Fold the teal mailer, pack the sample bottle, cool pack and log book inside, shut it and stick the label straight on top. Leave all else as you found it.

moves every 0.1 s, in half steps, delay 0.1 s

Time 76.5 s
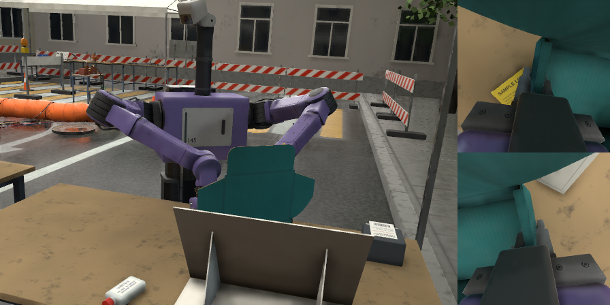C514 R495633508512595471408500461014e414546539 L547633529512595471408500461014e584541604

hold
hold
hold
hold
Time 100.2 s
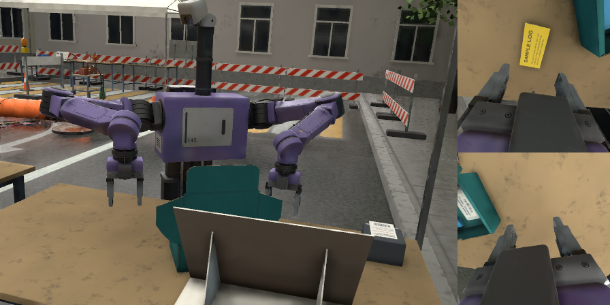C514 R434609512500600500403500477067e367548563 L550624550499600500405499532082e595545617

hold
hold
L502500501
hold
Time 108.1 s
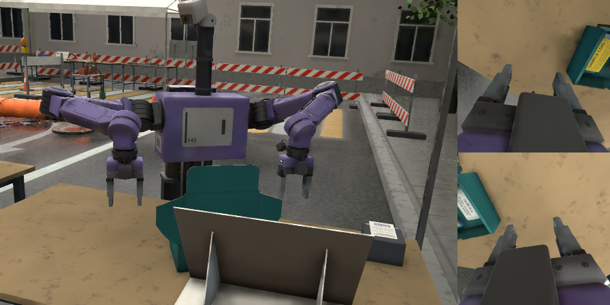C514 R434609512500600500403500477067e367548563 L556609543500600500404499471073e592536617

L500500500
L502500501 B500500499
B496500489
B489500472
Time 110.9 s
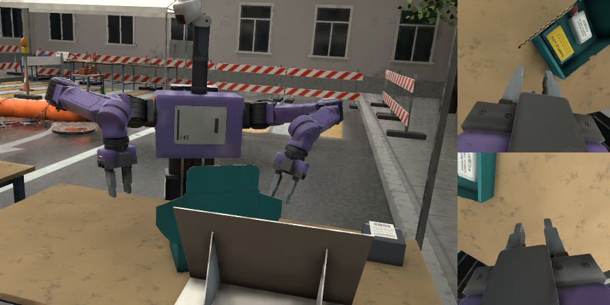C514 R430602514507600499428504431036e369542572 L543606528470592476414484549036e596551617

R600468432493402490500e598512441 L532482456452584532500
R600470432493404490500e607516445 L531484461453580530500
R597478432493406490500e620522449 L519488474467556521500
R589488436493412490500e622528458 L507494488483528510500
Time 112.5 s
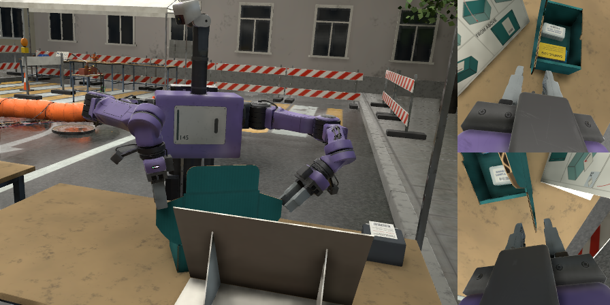C514 R463601492516599505529500404036e403550556 L545607516431569479471500596036e592565610

R503522502500500500464 L484516495500500500464
hold
hold
hold
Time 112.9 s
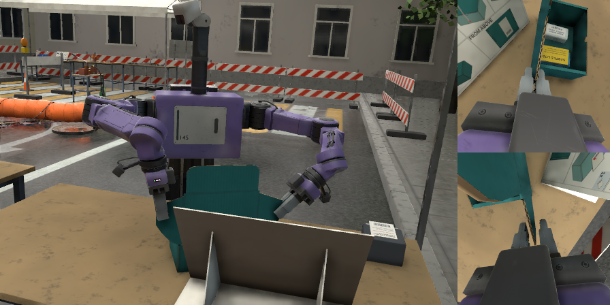C514 R464607492516599505529500404007e403552555 L540612514431569480471500596007e591567608

R499500502500504500500 L502498501500498500500
R498500509500520500500 L498500509500482500500
R496500519500540500500e465492507 L494500518498460499500
R497500530500562500500e451486513 L487500528498438499500
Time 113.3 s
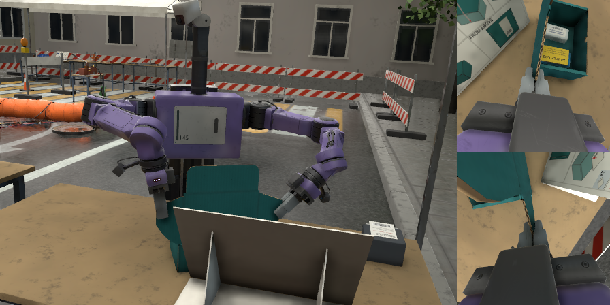C514 R464607492516599504528500404007e402551555 L540612514431569479471500596006e592566609

R500500537500574500500 L481500533500426500500e545472580
R504500535501576498500 L476500529500426500500e531464563
R508500533503570500500 L473500527500430500500e516454539
R510498530503566500500 L472500521500436500500e504458515
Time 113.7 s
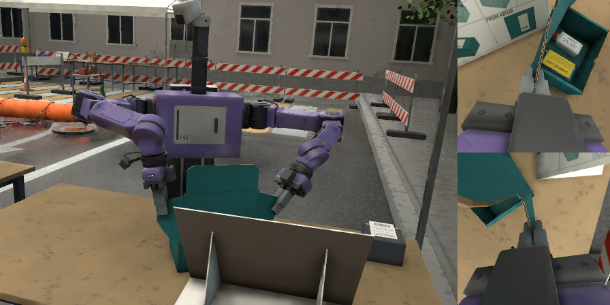C514 R463607498517598496485499401007e394548558 L538612519447570452432500574007e599562622

R513498527502564501500 L470502517502438501500e495464496
R515498526502564501500 L469502515502438501500e488482479
R518498526502566501500 L469502512500434500500e483506463
R525500526502574501500 L465502507500426500500e469510437
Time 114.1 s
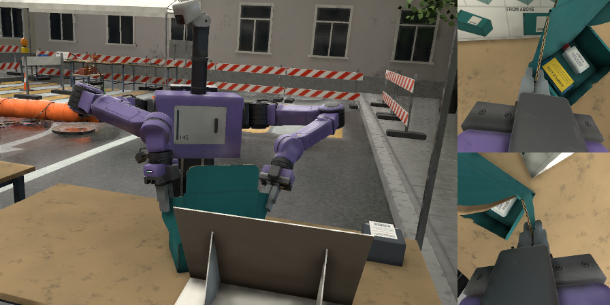C514 R465607502515598491451500413007e392543560 L533611523467570437411500546006e600555624

R530500527502582501500 L462502502498416499500e445504405
R535500523502588501500 L459502495498410499500
R536500522498582499500 L459504492497414498500
R523510522485558494500 L470512500484440495500e422506413
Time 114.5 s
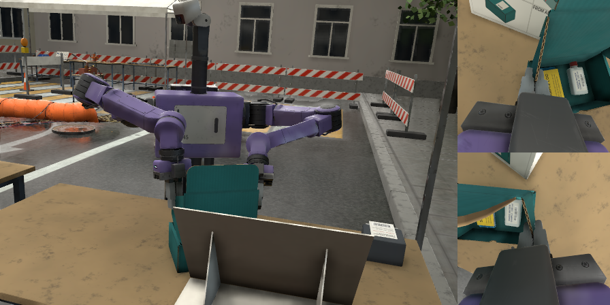C514 R470607507508598484413500451007e397535561 L526611525503570428400499494007e592555610

R507520528467528488500 L481522513465470490500e456530452
R493532537449506485500 L491534526447490484500e482556477
R486540542441500482500e455476524 L493542530440498481500
R488548541437498481500e472490511 L493548527435498480500
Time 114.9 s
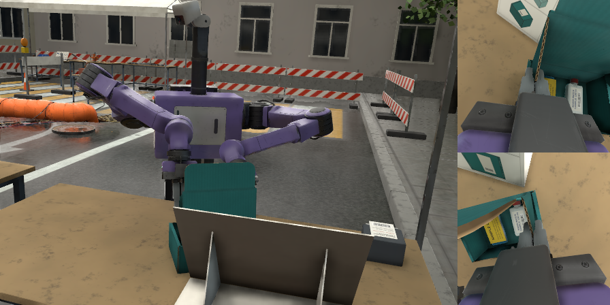C514 R472610512508593465403499476007e397529564 L522614527526555421405499468006e582559599

R492548534440498481500e485514497 L492548521438500479500
R498534523459498485500e494520491 L493536512458500486500
L496518505
hold
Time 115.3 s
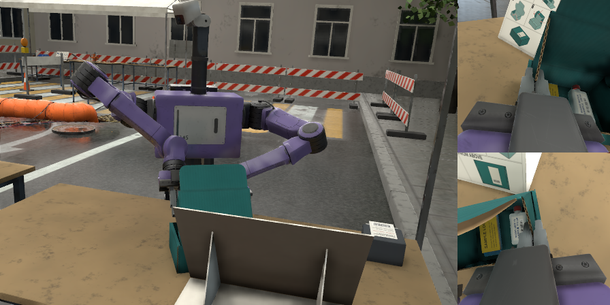C514 R470619518518573434403502475007e393529565 L520622531530519407405497469006e578573596

hold
R503498500
R501498498500500500519
hold
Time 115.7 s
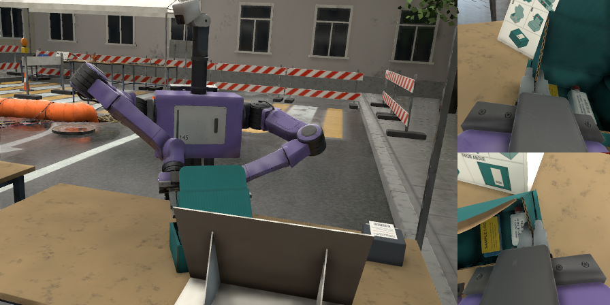C514 R470619519519572433403502474007e393530565 L520622531530518406405497469006e577573595

hold
hold
R500498500
R496486512500498503500
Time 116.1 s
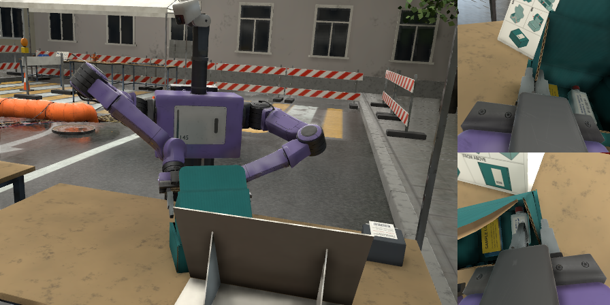C514 R470619519520572433403503474026e393530565 L520622531530518406405497469006e577573595

R491470523499496504500
R485460534
R481456533499492504500
R465454524507474515500e447460553
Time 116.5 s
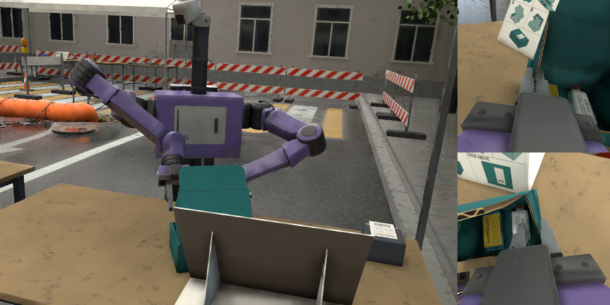C514 R469615522520572433404501473026e390527568 L520622531530518406405497469006e577573595

R446446513513452527500
R438442504516440532500
R446440495517438530500
R460436483517440530500e445506541
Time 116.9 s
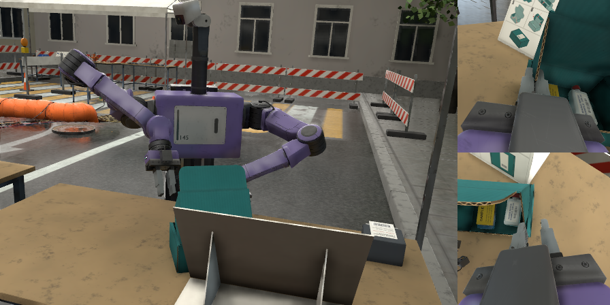C514 R460604526525580445416490447026e378520579 L520622531530518406405497469006e577574595

R478430466519436531500e472516511
R492424457520432534540e502516484
R506422448523426537540e536506462
R519426447521426535540e565498449
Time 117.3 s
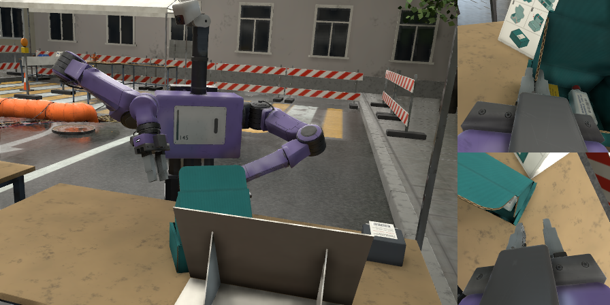C514 R456591520526590465446483417049e371522583 L520622531530518406405498469006e577574595

R533438455521432533516e585494446
R549454467517438530500e599494446
R567470477516438532500
R587482482516436532500
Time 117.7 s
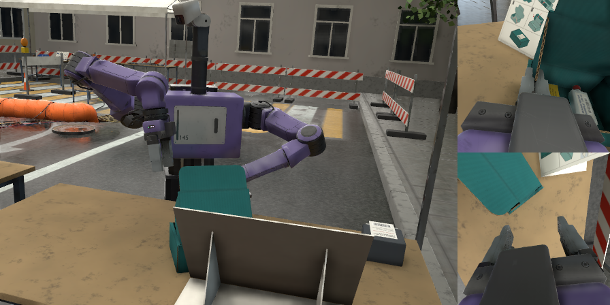C514 R462581512517598486488488401080e385522574 L520622531530518406405498469006e577574595

R607492487516436532500
R616498494514448525500
R616506504507468515500
R610516519e604528494
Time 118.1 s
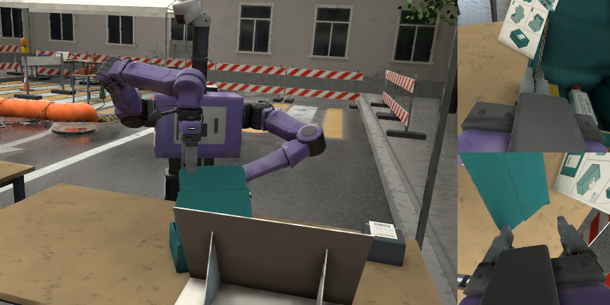C514 R481579510501600500526500403080e413524565 L520622531530518406405498469006e577574595

R606530535
R587538547498502499500
R550538547
R514536542
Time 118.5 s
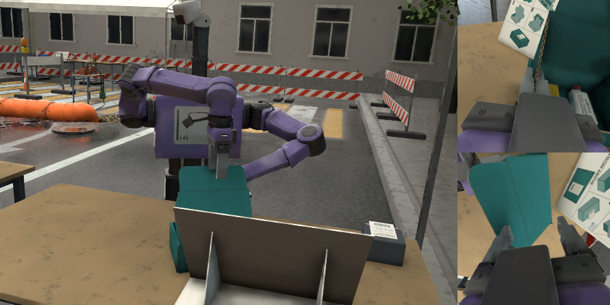C514 R499584517499600500529500404080e430528565 L520622531530518406405498469006e577574595

R492538538
R488546533
R490556527
R491562518
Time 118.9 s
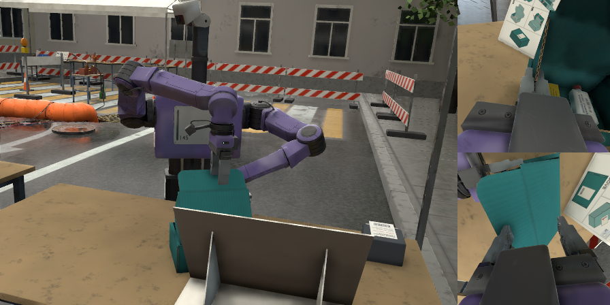C514 R498591524500600500528500404080e427526565 L520623531530518406405498469006e577574595

R495564511e488520486
R496562502
R500558493
R501552486500500500491
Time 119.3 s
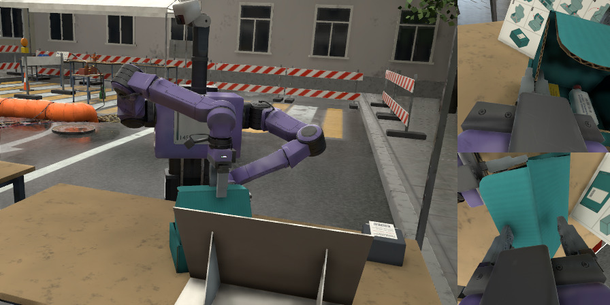C514 R498602526500600500528500404079e425529563 L520623531530518406405498469006e577574595

R503546482
R504536481498500499486
R502530484
R501522488498500499497
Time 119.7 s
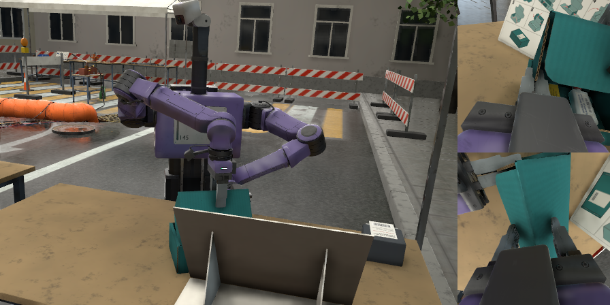C514 R498609523500600501528501404058e427533562 L520622531530518406405498469006e577574595

hold
R500512497 L500500500500500500516
hold
hold
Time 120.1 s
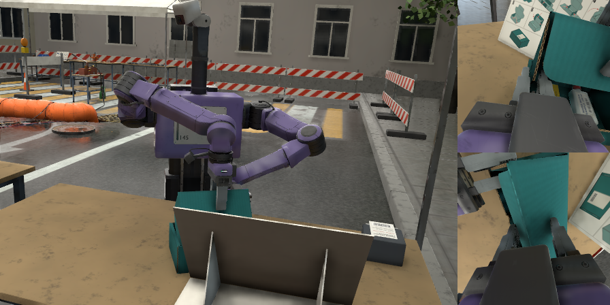C514 R499610523500600500528500404056e427534561 L520622531530517406405498469017e577574595

hold
L497498515
L484490555501502498500
L491486583513498502500
L533490576547488514500
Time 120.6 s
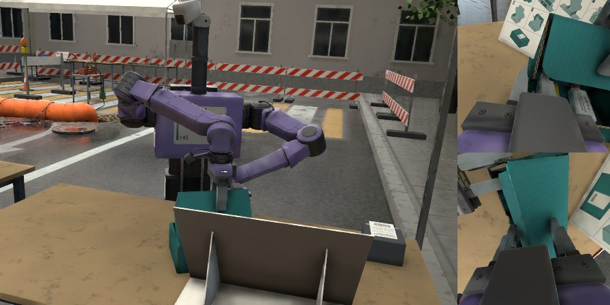C514 R499610523500600500528500404056e427534561 L519622534530518406405498469022e578575596

L566498541571488525478e581452572
L559504501571510532500e596432595
L532510474551538535500
L507512460536554542500
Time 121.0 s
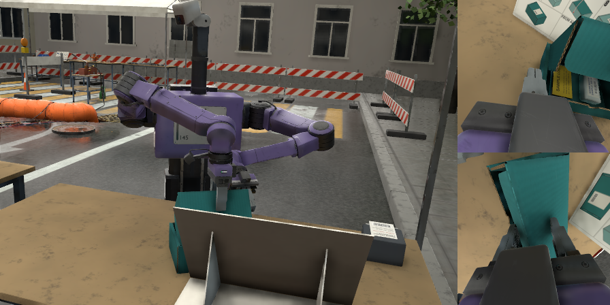C514 R499610523500600500528500404056e427534561 L526621544531546417407499464000e590570607

L482522464533562554500
L464528471529558561500
L464528481517540547500
L477524488
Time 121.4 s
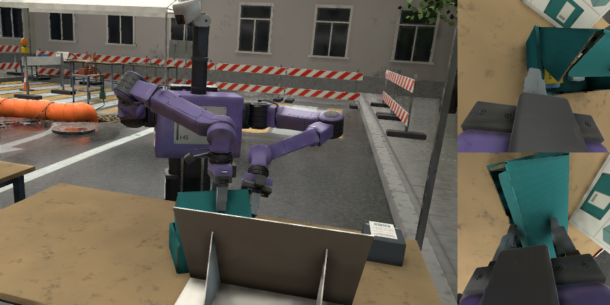C514 R499610523500600500528500404056e427534561 L525625538484570431404474496000e600563623

L489522495501506508500
L495518496
hold
hold
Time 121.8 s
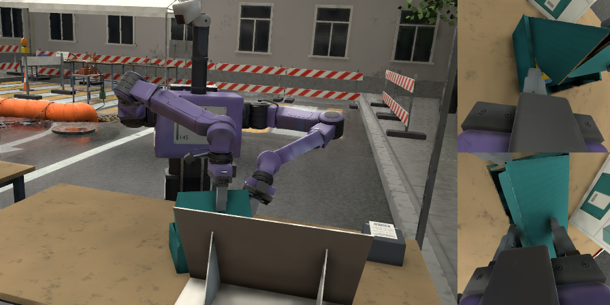C514 R499610523500600500528500404056e427534561 L522628537470569434407463503000e600564624

R498506499497500500500 L500510500
R494520508479500495500
R489536519458500489500e462456514
R488550526445500484500
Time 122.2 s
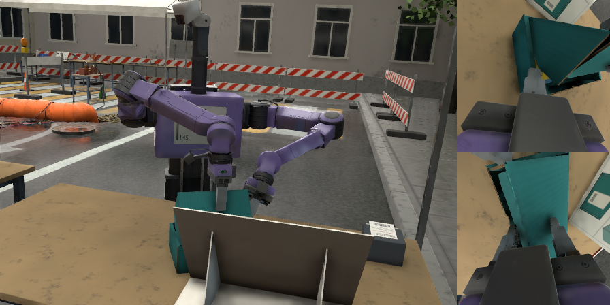C514 R499611523501600496528496404056e426533562 L522628537470569434407463503000e600564624

R488556526439498482500
R491554523443498483500
R491548518453498486500e550454544
R494528515482500494500e528478523
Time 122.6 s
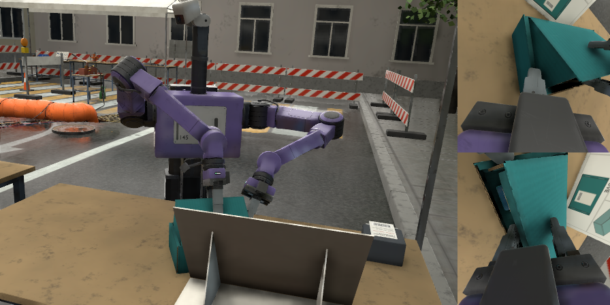C514 R497620528511591461526459413057e425522568 L522628537470569434407462503000e600564624

R493508512509500502500
R496498509533500509500
R496498509542500514517
R494504515547500514500
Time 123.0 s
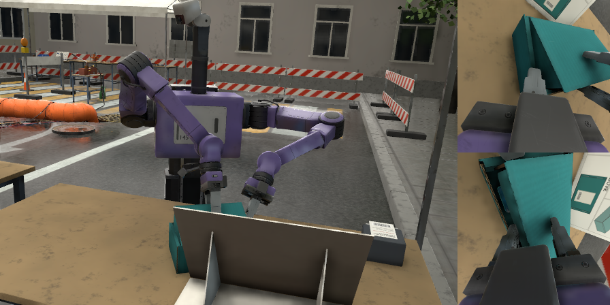C514 R496623530513589456525454415057e427520569 L522628537469569434407462504000e600564624

R492510524545498513523
R489518532541498512500
R491524533533498509500
R493528527524500508500
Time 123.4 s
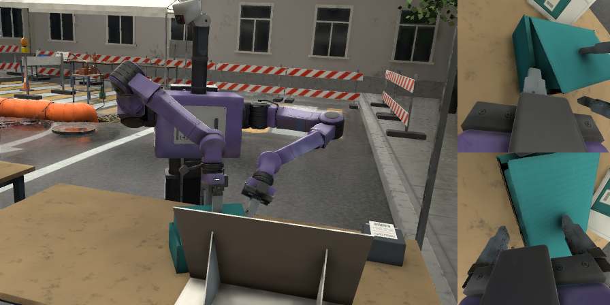C514 R495624534505599484529484406094e423527564 L522628537470569434407462504000e600564624

R495528516516500505500
R498524506509500504500e504526488
R499524502
R500520500
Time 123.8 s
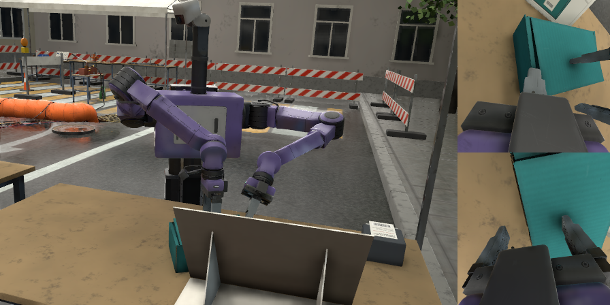C514 R494628537502600495529495404094e424532561 L522628537469569434407462504000e600564624

R500518497
hold
R500508500
hold
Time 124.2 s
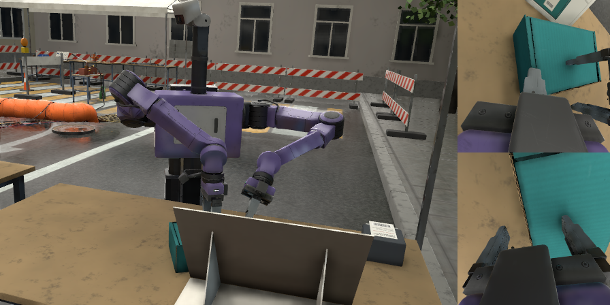C514 R494630537501600496529496404094e424534561 L522628537470569434407462504000e600564624

hold
R500466497e502504497 L519478501524492495500e492452487
R500426497e482466514 L540448507543486489530e489416485
R500418497e481462516 L573438519533496475500e503424520
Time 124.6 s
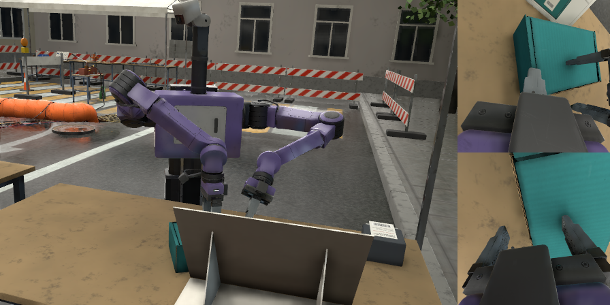C514 R494631538501600495529495404094e424533561 L522628537470569434407462503000e600563623

Re491472513 L599462538507518460500e523472569
R499486504 L623488548482536450500
L637498546472544447500
L638500545470546446500
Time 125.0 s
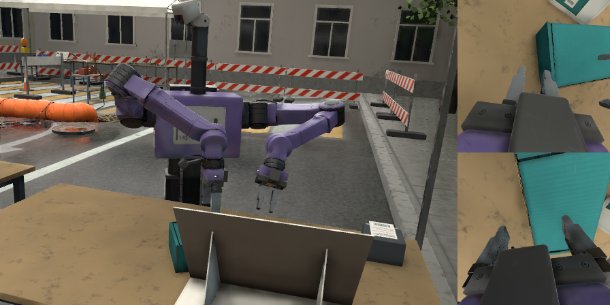C514 R493620537501600496529496404094e421528563 L535620541482581445402478500030e603555633

L633498546469546445500
L630496546469544445500
L631498544469544445500
L634500541470544446500
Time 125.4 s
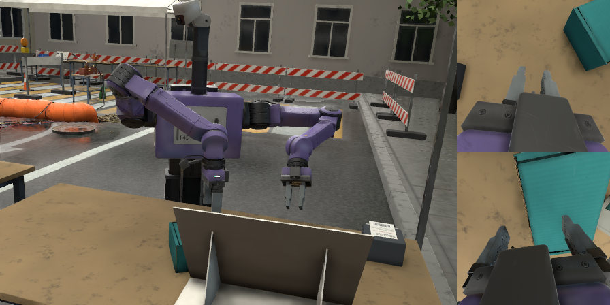C514 R494619537501600497529497404094e421528563 L562619550491573432407518532030e606565660

L633504536470546446500e461536610
L624504527471542449500e467516582
L615506520473540453500e475506554
L607506517476536455500e482508534
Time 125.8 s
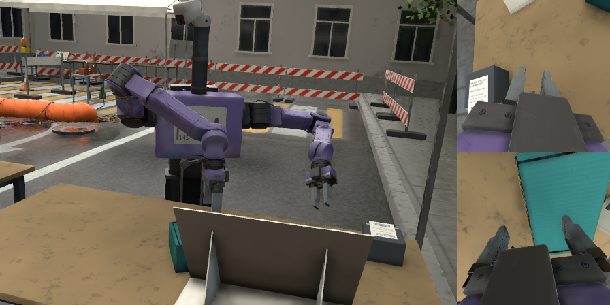C514 R494619537501600497529497404094e421528563 L583620556492563423426548547030e599572682

L607506514475534457500e483526523
L605508513476534458500e484544515
L611510512474538454500
L618510512472542450500
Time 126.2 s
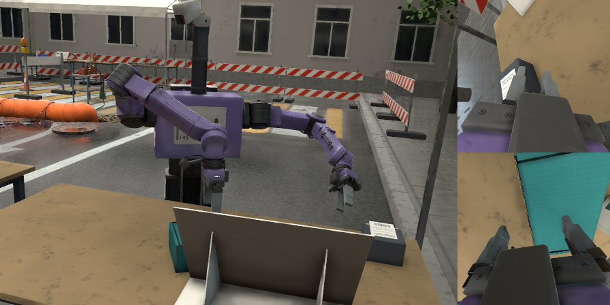C514 R494619537501600497529496404094e421528563 L605621559490552415457575551030e596576687

L625510512469544447500
L627510514469546447500
L599508511474536458500
L557504507485520474500
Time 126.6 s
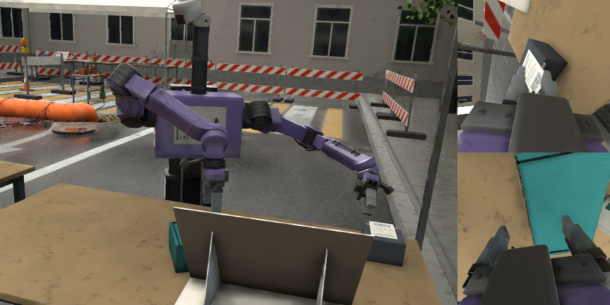C514 R494619537501600496529496404094e421528563 L627623561480541411496590543030e594590681

hold
L502498501500500497500
hold
hold
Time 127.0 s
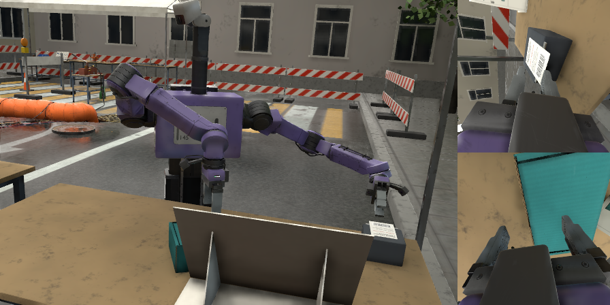C514 R494619537501600497529496404094e421528563 L634624562477537410510593536030e595593677

L501502498
L499518494
L500532490
L499534487
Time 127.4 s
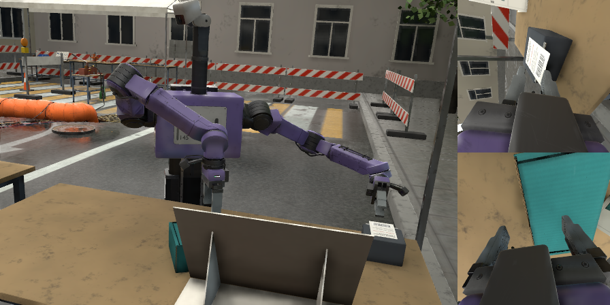C514 R494620537501600497529496404094e421528563 L634625562477537410509593536030e595593676

L499526484e499516482
L495514479
L492508474
L493502472
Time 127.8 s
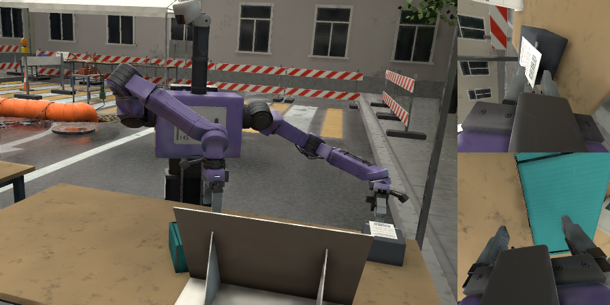C514 R494620537501600497529496404094e421528563 L634630559477537410509593536030e595596673

L495502476
L496500485
hold
hold
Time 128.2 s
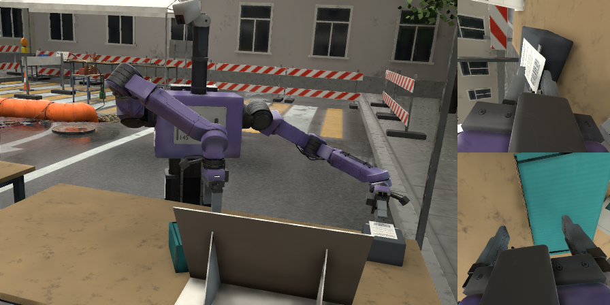C514 R494620537501600497529496404094e421528563 L633630555477537410509593536030e596595670

hold
L500498500500502500470
hold
hold
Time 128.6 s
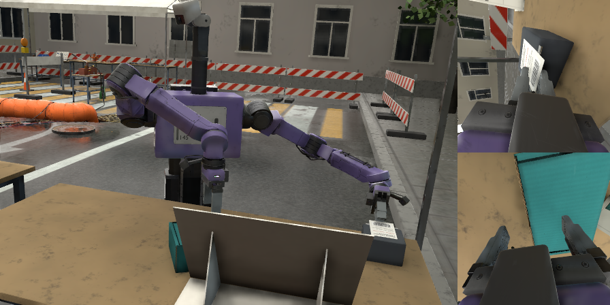C514 R494620537501600497529496404094e421528563 L633630555476537410509593536004e596595670

hold
hold
hold
L499488502
L499474502
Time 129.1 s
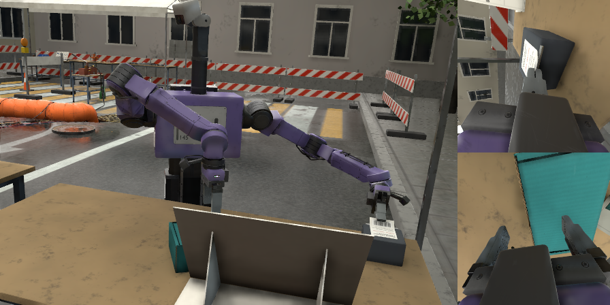C514 R494620537501600497529496404094e421528563 L633630555476537410510593536000e596596670

L499460502
L500454503
L500438500
L501418498
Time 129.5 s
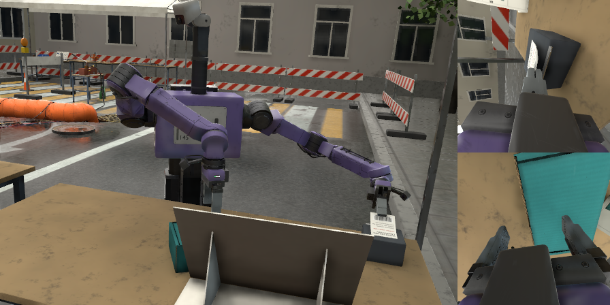C514 R494619537501600497529496404094e421528563 L633624555476537410509593536000e597592672

L500406497
L497408500
L497436500
L499468502
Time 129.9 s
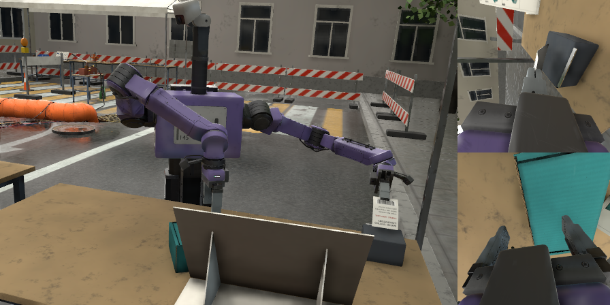C514 R494620537501600497529497404094e421528563 L633609555476538410510593536000e599586674

hold
hold
hold
hold
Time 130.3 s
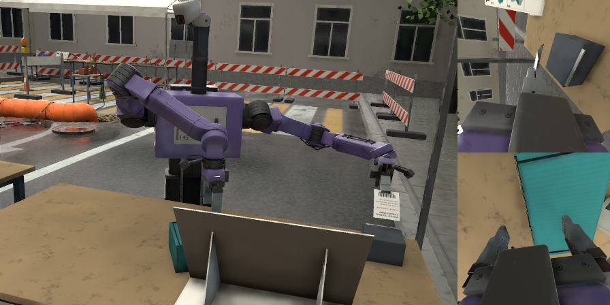C514 R494620537501600497529497404094e421528563 L633605555476538410510593536000e599585674

Le503490502
Le506474505
Le509464504
Le509464502
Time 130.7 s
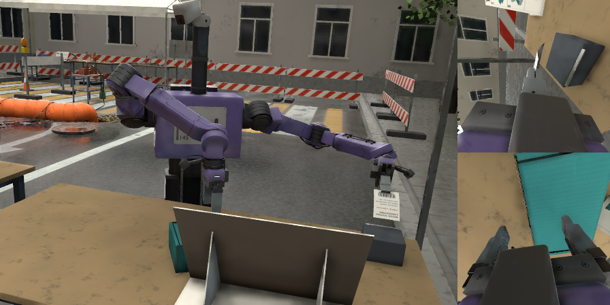C514 R494620537501600497529496404094e421529563 L633605555476537410510593536000e600583674

L500500500e506462505
R498500499500502500460 L497500498500498500500e507468500
R501494481500528500460 L458502489500494500500e498484516
R501484458501562498460 L408502480500490500500e489496532
